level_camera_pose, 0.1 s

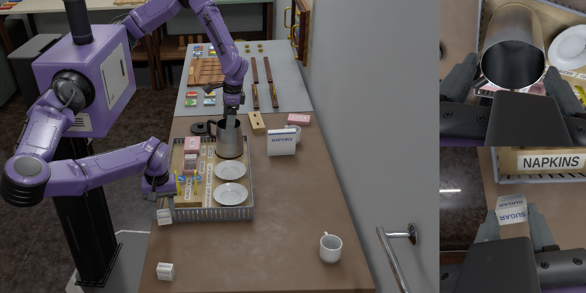R -208 855 945, 0 100 0, 99 0 15, 40. L -7 777 1320, -14 99 -1, 7 0 -100, 94. Base. Camera 937, -3 56 83, 100 5 0
R448714486500600500599500515040 L498694580486599499507500400094 B500500500

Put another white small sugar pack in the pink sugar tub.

R450700491500600500599500513039 L500684580487599499507500400094
